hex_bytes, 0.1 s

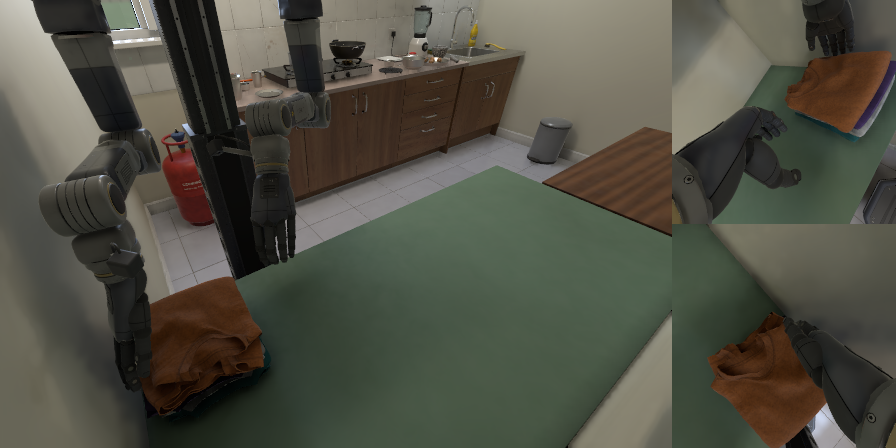R -261 438 296, 48 82 31, -50 55 -67, 29, tips 55 104 74, 26 143 97, 5 153 102, -17 145 98, -40 120 89. L -135 397 452, 0 100 0, -7 0 100, 64, tips 15 -7 124, 21 -86 125, 4 -86 125, -13 -86 122, -27 -89 109. Base. Camera 1354, -1 61 79, 100 2 0

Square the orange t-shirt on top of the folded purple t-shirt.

7FC80F81B800800800B0E80080080080080080080080080080080080080080080080080080080080080055B800800800800800800800800800800800800800800800800800800
